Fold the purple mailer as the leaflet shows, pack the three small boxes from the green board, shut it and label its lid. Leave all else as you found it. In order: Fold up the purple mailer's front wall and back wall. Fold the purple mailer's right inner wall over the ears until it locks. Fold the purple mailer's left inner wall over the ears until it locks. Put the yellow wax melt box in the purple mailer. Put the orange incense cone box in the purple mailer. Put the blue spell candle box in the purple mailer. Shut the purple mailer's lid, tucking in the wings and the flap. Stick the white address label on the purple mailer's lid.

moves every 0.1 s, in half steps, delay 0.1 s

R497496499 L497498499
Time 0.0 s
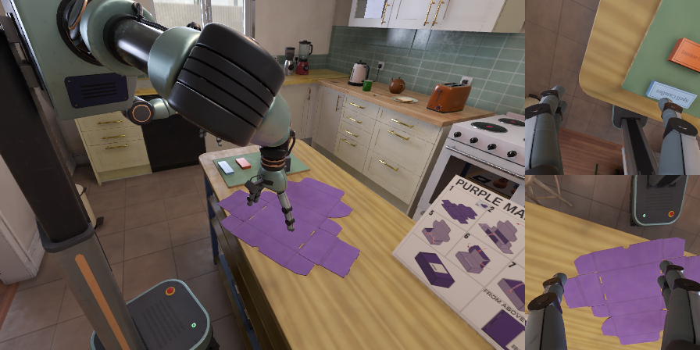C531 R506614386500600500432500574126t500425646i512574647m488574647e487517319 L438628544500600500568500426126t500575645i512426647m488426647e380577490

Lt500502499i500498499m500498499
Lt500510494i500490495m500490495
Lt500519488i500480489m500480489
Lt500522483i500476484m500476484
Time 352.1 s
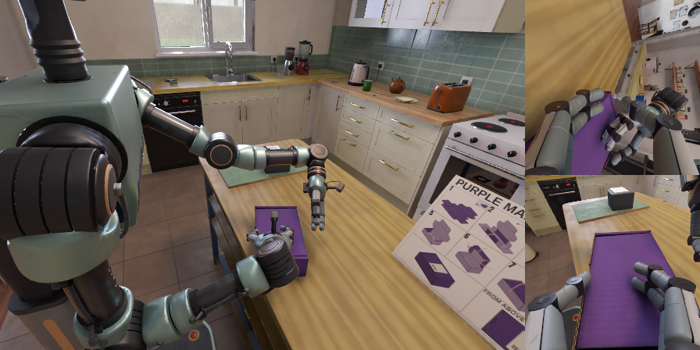C531 R507633386499549587600499501057t500461645i512537647m488533646e434624311 L540623388491547412473414457024t500521646i512480647m488480647e468587427

R526510508m500505502 L494474538
R528512509m500506502 L493478541
R528512507m500507502 L493478541
R527512505m500507501 L493478541
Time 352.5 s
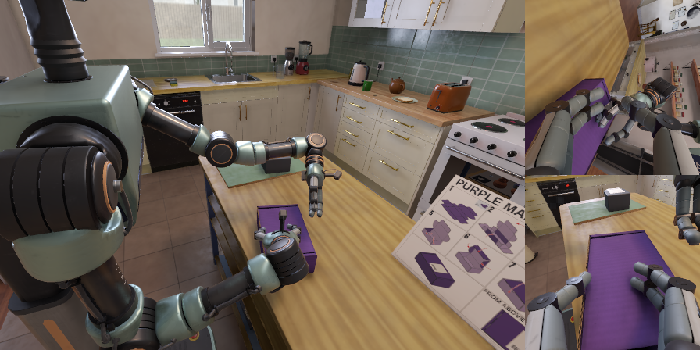C531 R512633388499549587600500501057t500461645i512537647m488533646e439624312 L539618396491547412473414457024t500521646i512480647m488480647e467588431

R527506505m500509501 L491478542
R517484503m500509501 L487484548
R505456502m500509501 L484490554
R499432503m500503500 L479492559500498500500
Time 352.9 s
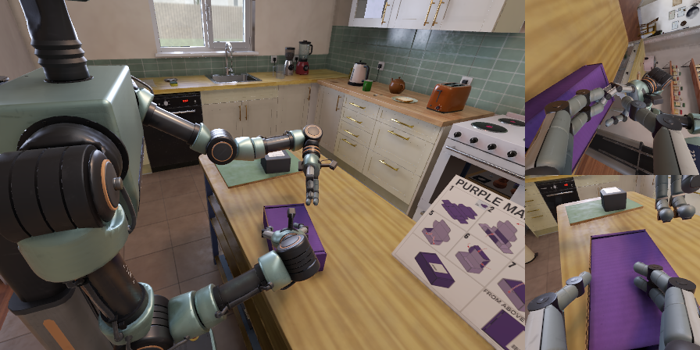C531 R517631388498550586600501501061t500461645i512537647m488540647e445624313 L538614406491547412473414457024t500521646i512480647m488480647e466588436

R496432500m500498500 L477490555
R496456500m500496499 L481494535
R497482499
hold
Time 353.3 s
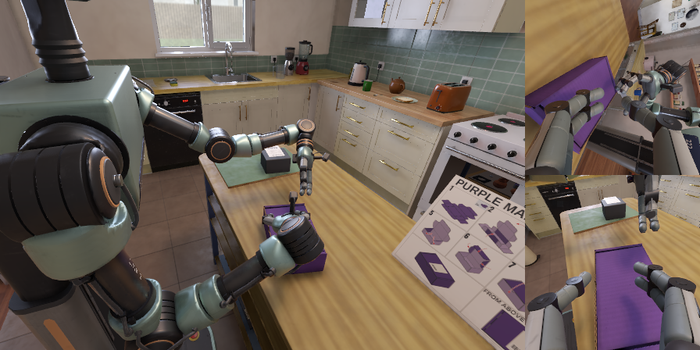C531 R516620389498550586600501501060t500461645i512537647m488539647e449624314 L534613415492547412474414457024t500521646i512480647m488480647e463589442

Rm500499500
L499498498
hold
B501502502
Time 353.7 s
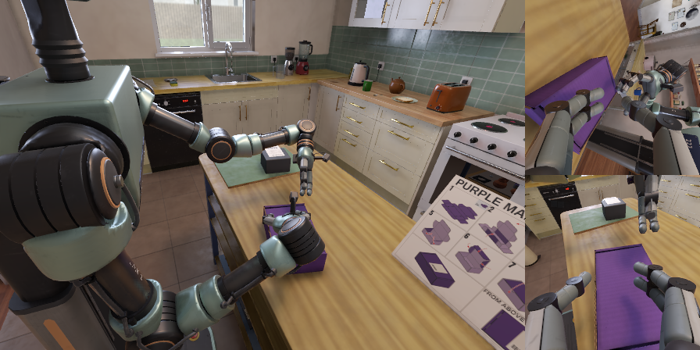C531 R517620389498550587600502501060t500461645i512537647m488538646e449624314 L535613415491547412474414457024t500521646i512480647m488480647e464589442

B503507509
B505515520
B508523531
R497498508 B511531541
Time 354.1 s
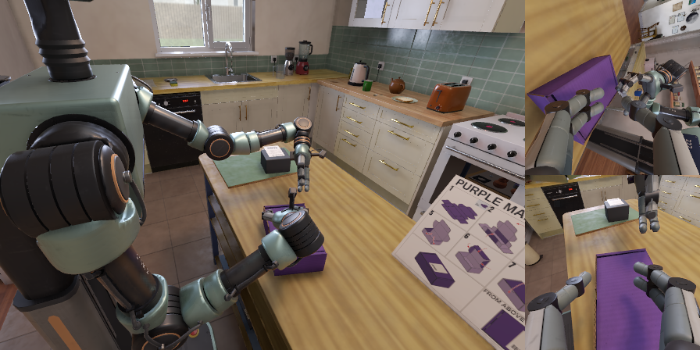C531 R516620396495550587600502505060t500461645i512537647m488538646e450624318 L533613423495547412475414455024t500521646i512480647m488480647e462589446

B513538549
B514544557
B515549565
B517555573
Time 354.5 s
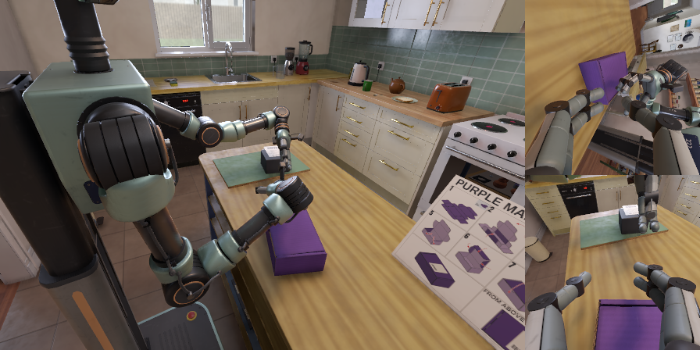C531 R508620431482550585598502520060t500461645i512537647m488538646e455624341 L521614460508547412482414452024t500521646i512480647m488480647e449589469

B518559578
B518561580
B518563582
B519562582
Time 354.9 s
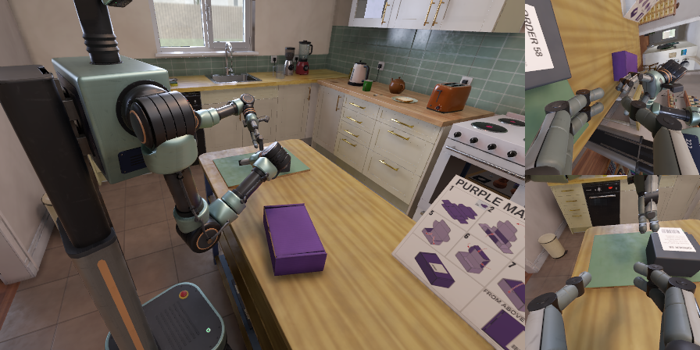C531 R487621479463550578591502542060t500461645i512537647m488538646e456624378 L493614510528547416494414450024t500521646i512480647m488480647e421589502

B519562582
B518560580
B517558576
B516554571
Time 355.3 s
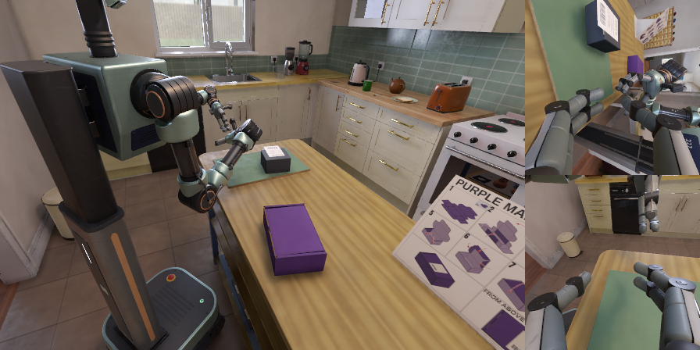C531 R454620522446550567578502562060t500461645i512537647m488538646e448624417 L452614554547547425506414450024t500521646i512480647m488480647e384589529

B515549565
B514543558
B512537550
B510531541
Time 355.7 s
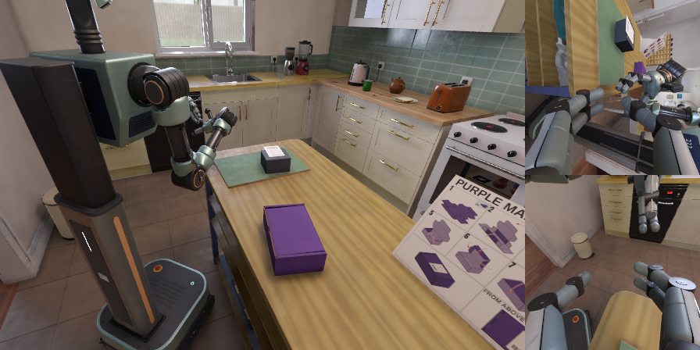C531 R422620550434550556566502575060t500461645i512537647m488538646e434624447 L414613581560547435515414452024t500521646i512480647m488480647e351590544

B508523530
B506515520
B503507510
hold
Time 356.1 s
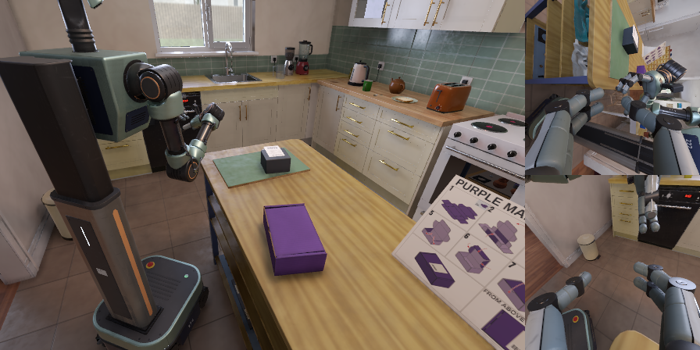C531 R406620560430550551559502581060t500461645i512537647m488538646e425624460 L396613590565547440518414453024t500521646i512480647m488480647e333589549

R505498496
hold
hold
hold
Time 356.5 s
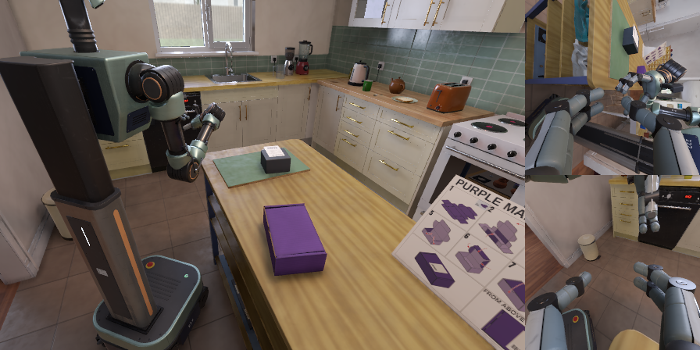C531 R407620559430550551559502580060t500461645i512537647m488538646e425624461 L397613589565547440519414453024t500521646i512480647m488480647e332589549

R539498488490522483500t500507500i500493500m500493500 L501498502518508491500t500495500i500505500m500505500
R582496477477544466500t500512500i500488500m500488500 L505498502533516482500
R603494469474554459500t500512500i500488500m500488500 L509498500541520478500t500495500i500505500m500506500
R602496472474554459500t500511500i500489500m500489500 L508498503542518478500t500495500i500505500m500506500
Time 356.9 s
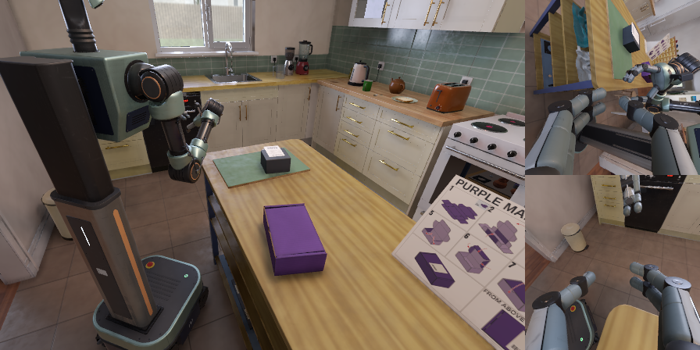C531 R418620557449565557574499567044t500469645i512530647m488530647e427624459 L397614591565550443508421439016t500517646i512484647m488484647e333590549

R603498475472554460500t500509498i500493498m500494499 L505500506542518478500t500495500i500505500m500505500
R604498477470556461500t500502500i500497500m500498500 L503502507542520478500t500496499i500503499m500503499
R609498477470556461500t500506499i500494499m500495499 L505502506543520479500t500486494i500511496m500511496
R614496474470556461500t500516494i500486496m500487496 L506498504543518479500t500495499i500504499m500504499
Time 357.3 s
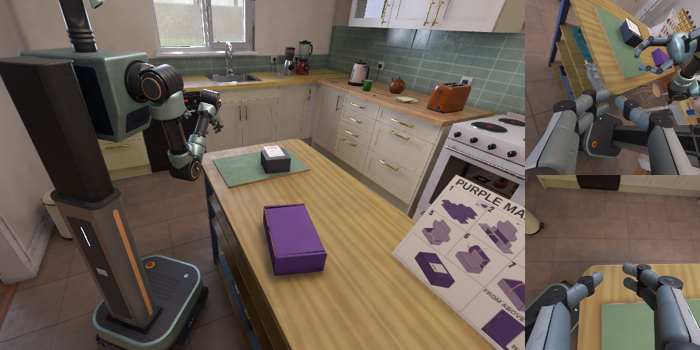C531 R441621552492584553592486535028t500478645i512522646m488523646e427623462 L399614592566557450487444418005t500511645i512489646m488489646e333591547

R613498473471556463500t500503500i500498500m500498500 L506498504541518478500t500490496i500508497m500508497
R611500474471556463500t500494502i500505501m500503501 L506500504541520478500t500506503i500496502m500496502
R607502478469556464500m500506502 L507500506542520478500i500496502
R597500480468554464500i500504501 L506502504541518478500
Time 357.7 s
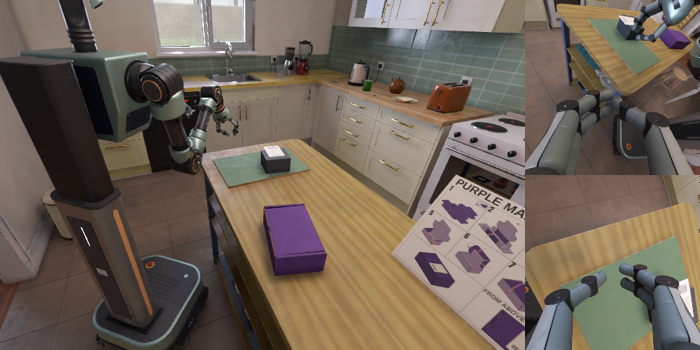C531 R465621547532590530594465503021t500481645i512518646m488519646e426622471 L400614594568560459468474409000t500507644i512493645m488493646e334595545

R592502483467554458500m500501501 L504500505541520478500
R587502483469552453500 L504500505542520478500
R585502484471548452500 L504500505542518478500
R590502484472548451500 L504500505541518478500
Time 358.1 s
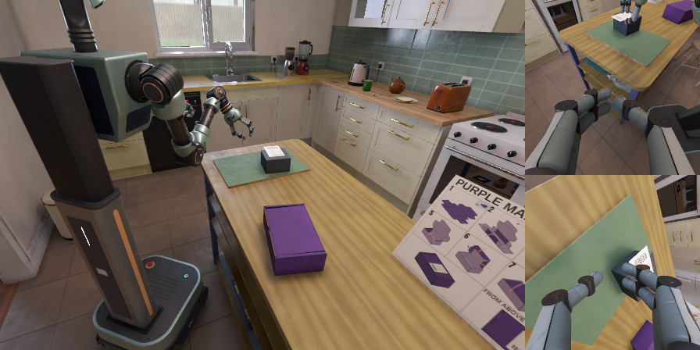C531 R485622542562578493576438480026t500478645i512521646m488521647e426618481 L402615596573560468454508412003t500511645i512490646m488491647e333598542

R594504484472548456500 L506500504541518478500
R596504483474548459500 L506500504539518479500
R565502487483532473500 L504502503525512488500
R525498492 L501498502511506495500
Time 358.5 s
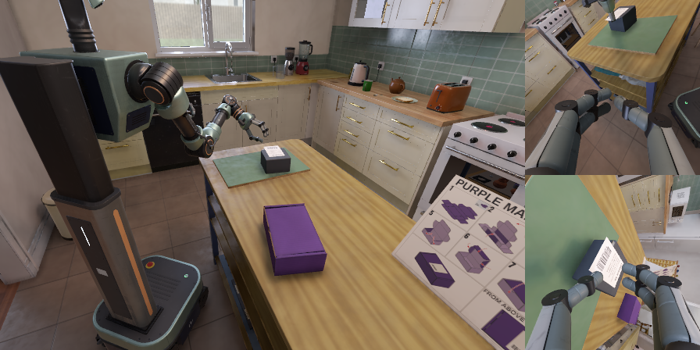C531 R505622539573552456545415474026t500478645i512521646m488521647e436613490 L403615597578557475447539424003t500511645i512490647m488490647e332601539

hold
R494496496 L496496495
hold
R497500499500500500500
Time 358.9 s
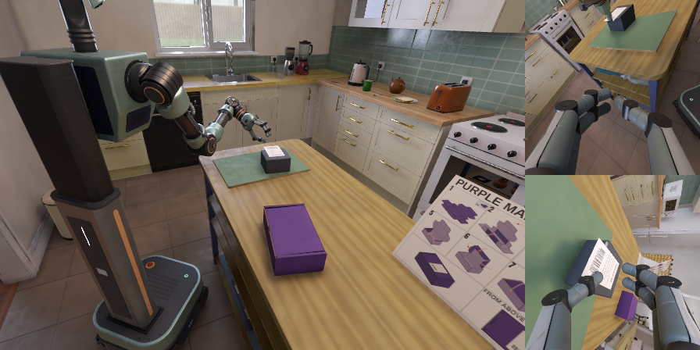C531 R506622538574550454543413474026t500478645i512521646m488521647e439612491 L403615597578557475447541426003t500511645i512490646m488490647e332601539

L502500499
hold
hold
hold
R497512504492500488500
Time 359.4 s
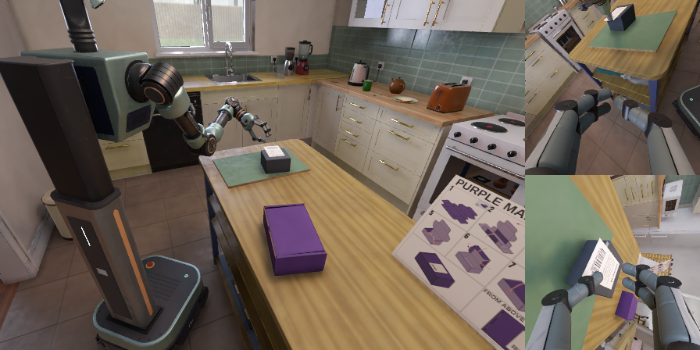C531 R506622538574550454543413474026t500478645i512521646m488521647e438612491 L404616597578557475446541426003t500511645i512490646m488490647e332601539

R496526511485500474500
R496534515480500467500
R496534515480500467500
R496532515480500467500 L499498498
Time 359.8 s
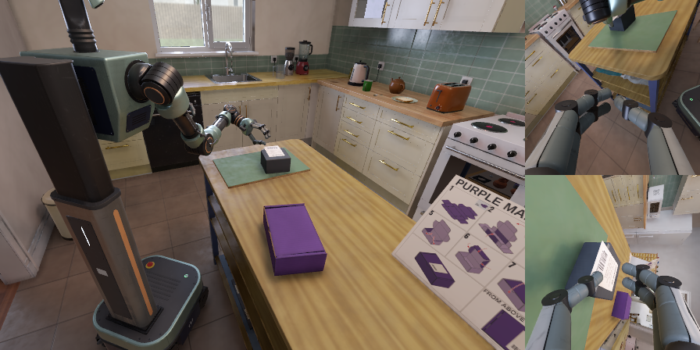C531 R506627540580534450529406482026t500478645i512521646m488521647e435611493 L404616597578557475447541426003t500511645i512490647m488490647e332601539

R497532512481498469500
R497528508484498472500
R498526501486498476500
R503516488490500485500
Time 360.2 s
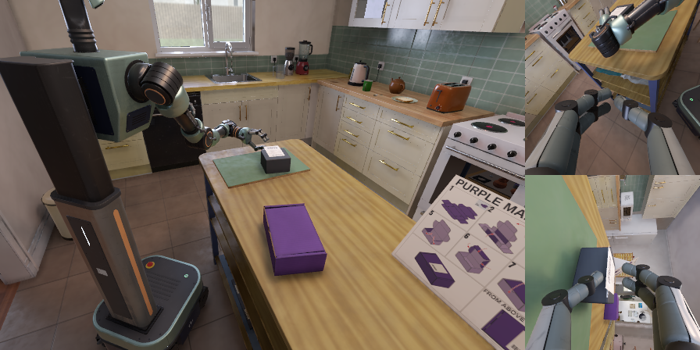C531 R505633543585508447507400496026t500478645i512521646m488521647e435607500 L404616597578557475447541426003t500511645i512490647m488490647e332601539

R505506473495500494500
R505498464
R505496464
R504498476
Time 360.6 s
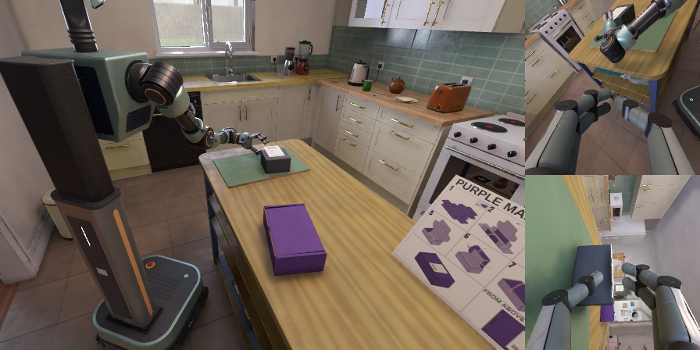C531 R506635539585500447500400500026t500478645i512521646m488521647e435608498 L404616597578557475446541426003t500511645i512490647m488490647e332601539

hold
R499498498
hold
Rt500503500i500497500m500496500
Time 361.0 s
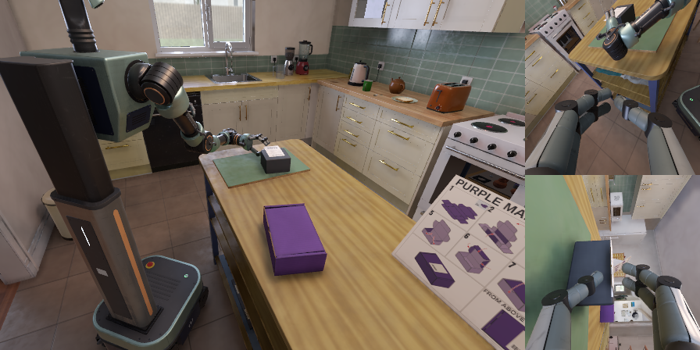C531 R507635537585500448500400500026t500478645i512521646m488521647e435610495 L404616597578557475446541426003t500511645i512490647m488490647e332601539

Rt500504500i500495500m500495500
Rt500504500m500495500
Rt500504500i500495500m500494500
Rt500504500i500495500m500495500
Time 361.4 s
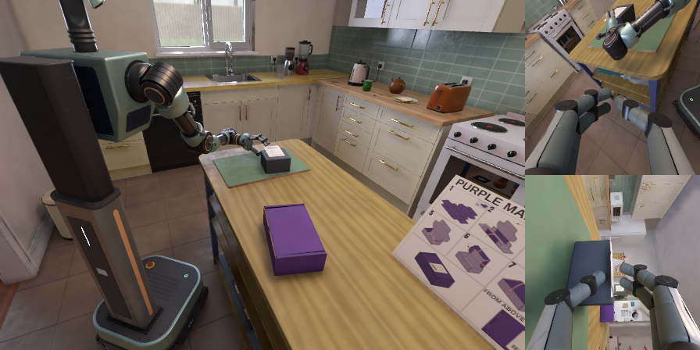C531 R507635537585500447500400500018t500482645i512517646m488517647e435610494 L404616597578557475447541426003t500511645i512490647m488490647e332601539

Rt500504500i500495500m500494500
Rt500504500i500495500m500494500
Rt500504500i500495500m500494500
Rt500504500i500495500m500494499
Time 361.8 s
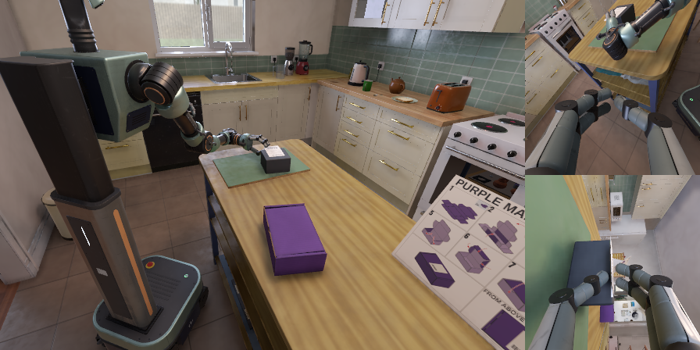C531 R507635537585500447500400500008t500486645i512512647m488510647e435610495 L404616597578557475447541426003t500511645i512490647m488490647e332601539

Rt500504500i500495500
Rt500504500i500495500m500499500
Rt500504500
Rt500502499i500498499m500497499
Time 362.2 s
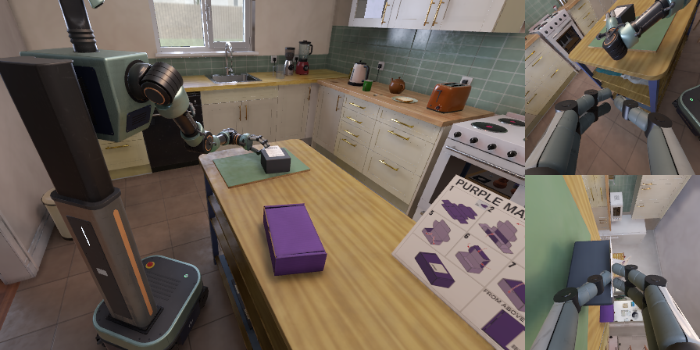C531 R507635537585500447500400500000t500491645i512506647m488507647e435610495 L404616597578557475447541426003t500511645i512490647m488490647e332601539

Rt500507497i500494497m500492497
Rt500512493i500490494m500488494
R499496498502500499500t500513493i500489494m500488494
R499490498512500501500t500514493i500489495m500488494
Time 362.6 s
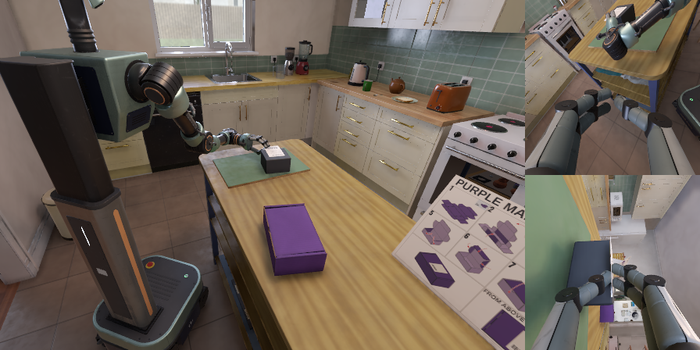C531 R507635537585500447500400500000t500492645i512505646m488505647e435610494 L404616597578557475446541426003t500511645i512490647m488490647e332601539

R498482496522500505500m500488495
R498474496530500508500
R499468494530500508500
R500464491529500506500
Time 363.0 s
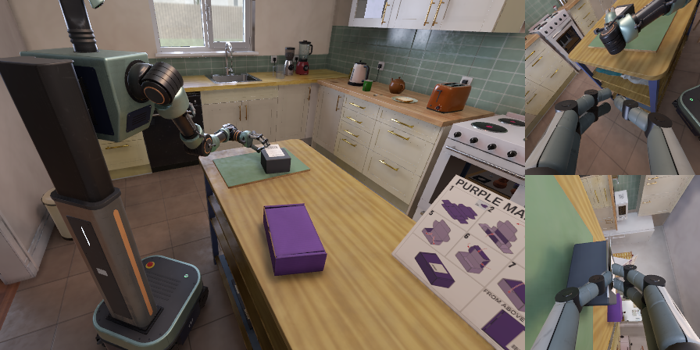C531 R507632536585510448503401486000t500493645i512505646m488505646e434612491 L404616597578557475446541426003t500511645i512490646m488490647e332601539

R499462489528500507500
R499460489527500505500
R501458488522500505500
R502452486517500503500
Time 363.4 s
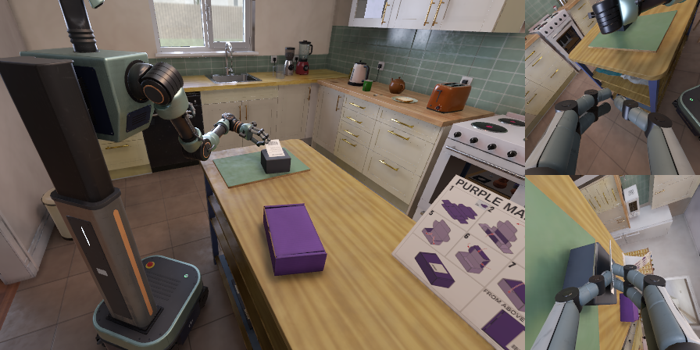C531 R507625535584525452508406467000t500493645i512505646m488505647e434615487 L404616597578557475446541426003t500511645i512490646m488490647e332601539

R502446486512500501500
R501440488507502501500
R501436493
R500456496
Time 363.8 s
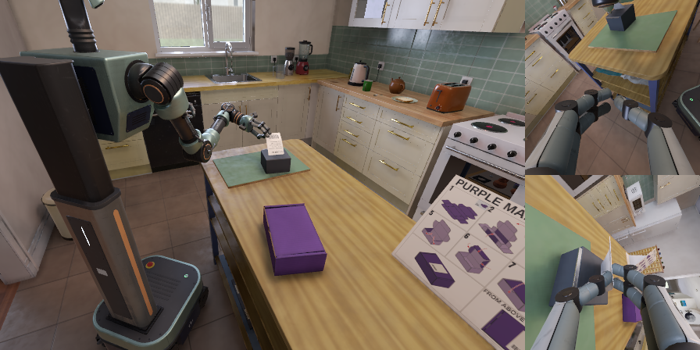C531 R508615532584531455510410458000t500493645i512505646m488505647e435615485 L404616597578557475446541426003t500511645i512490647m488490647e332601539

R498480496
hold
R499498498
hold
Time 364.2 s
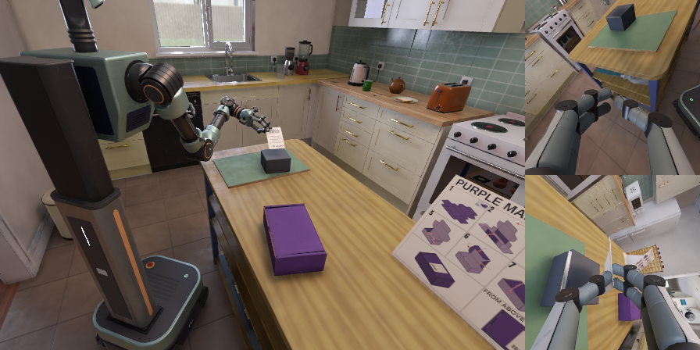C531 R508609532583531454510410458000t500493645i512505646m488505647e436615486 L404616597578557475447541426003t500511645i512490646m488490647e332601539

B500499497
B499497490
B498495482
B498494474
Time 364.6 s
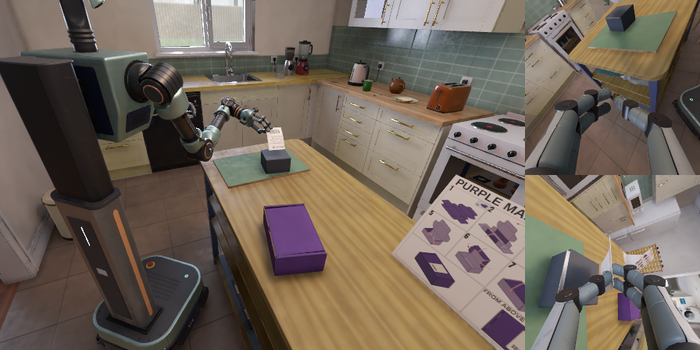C531 R509609530583531453509410458000t500493645i512505646m488505647e436615485 L405616597578557474446541427003t500511645i512490647m488490647e333601539

B497492466
B496490459
B496488453
B496487446
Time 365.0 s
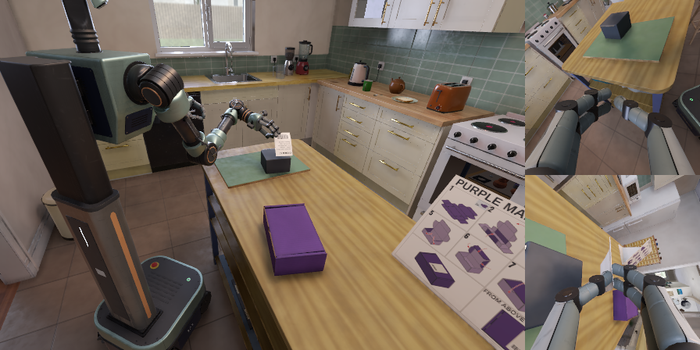C531 R518609514578531446505410457000t500493645i512505646m488505647e442615476 L421616590575557467439541432003t500511645i512490647m488490647e344601539

B495485440
B493483433
B493483430
B493482424
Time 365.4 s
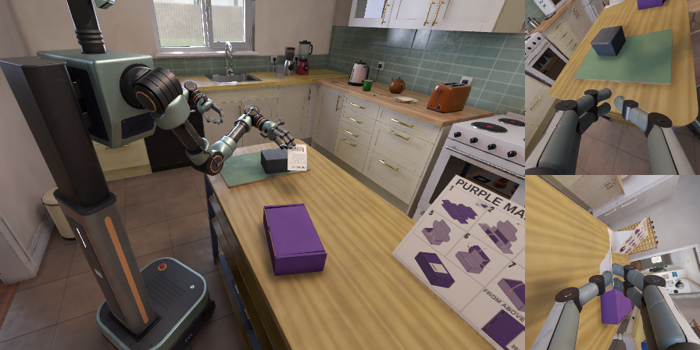C531 R532610482568531433498410457000t500493645i512505646m488505647e450615458 L449616573568557455428541443003t500511645i512490647m488490647e364601536

B493481421
B492480417
B492480416
B491479413
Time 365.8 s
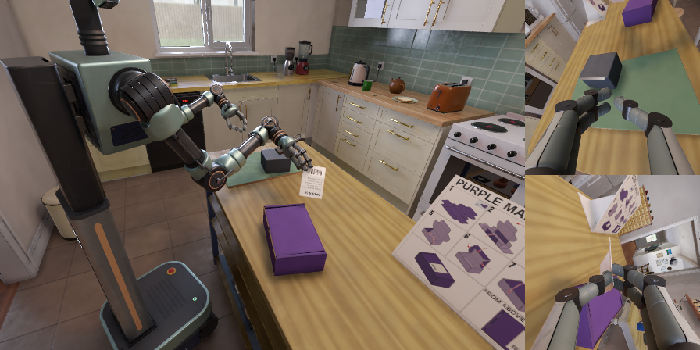C531 R541610437551531420488410458000t500493645i512505646m488505647e455615432 L481616545556557440417541461003t500511645i512490647m488490647e389601528

B491478412
B492479414
B492480415
B492480416
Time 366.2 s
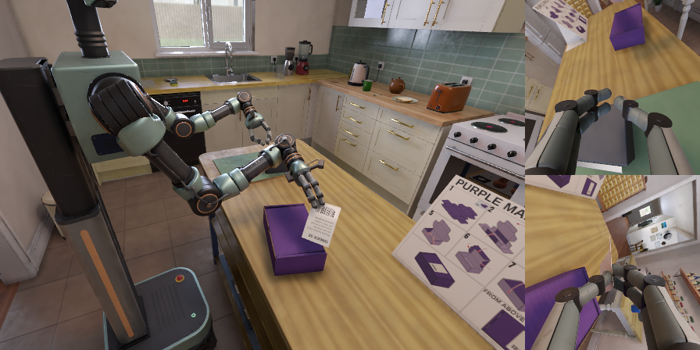C531 R538610385529531409478410462000t500493645i512505646m488505647e454615402 L507616504539557428410541483003t500511645i512490647m488490647e415601512

B492480416
B492481420
B492481423
B493482428
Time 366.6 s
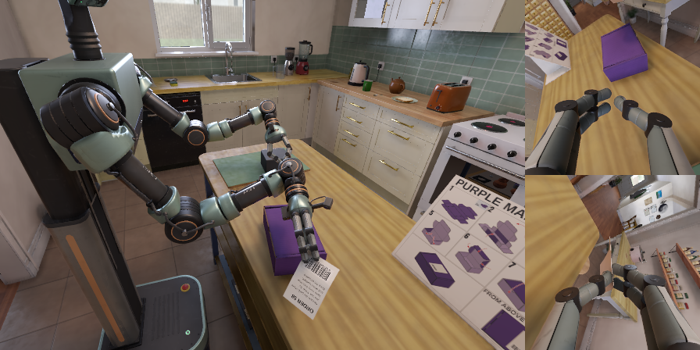C531 R523610339506531405470410469000t500493645i512505646m488505647e446615375 L522616462521557421409541505003t500511645i512490647m488490647e434601491

B494484432
B495485438
B495487444
Rt500513494m500488494 B496488451
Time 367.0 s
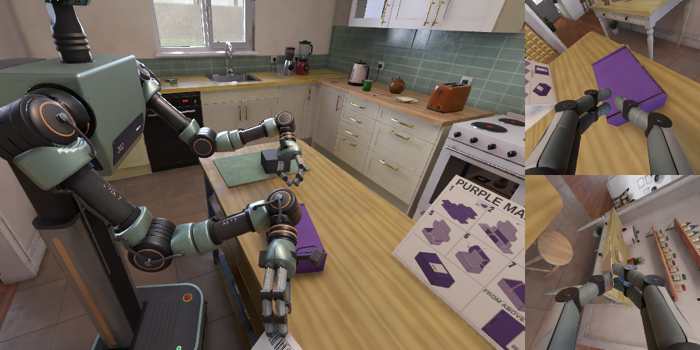C531 R503610304487531406464410475000t500493645i512505646m488505647e434615355 L526616425505557418412541523003t500511645i512490647m488490647e446601471

B496490457
B497491465
B498493472
B499495480
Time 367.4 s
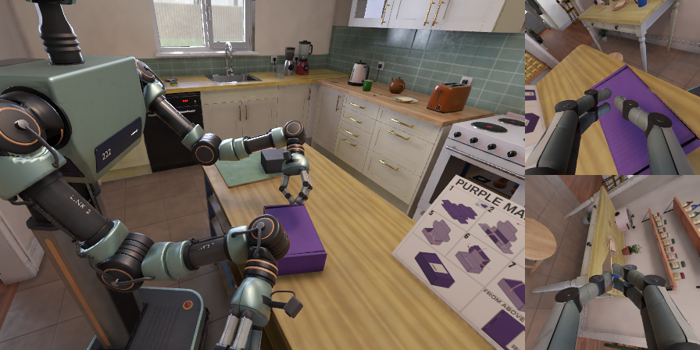C531 R487610284475531408461410480000t500493645i512505646m488505646e425615344 L525616401494557418415541534003t500511645i512490647m488490647e451601457

B499497488
hold
hold
hold
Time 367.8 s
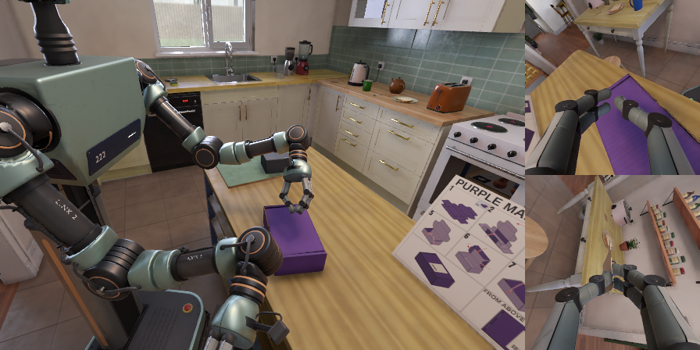C531 R481610278472531409460410482000t500493645i512505646m488505646e422615340 L524616393491557419417541538003t500511645i512490647m488490647e453601452

hold
hold
hold
R507498534511478499500 L499500507
